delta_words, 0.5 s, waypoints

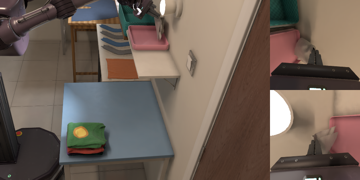R 178 633 1419, 86 48 17, -47 88 -7, 2. L 163 631 1524, 88 47 -9, 47 -88 7, 2. Base. Camera 1203, 6 63 77, 100 -9 0

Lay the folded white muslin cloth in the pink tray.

R left 64 down 100 near 11 tipnear 3 cw 1 tipleft 24 open 1 L left 64 down 100 near 10 tipnear 3 tipleft 24 open 1 B500500500
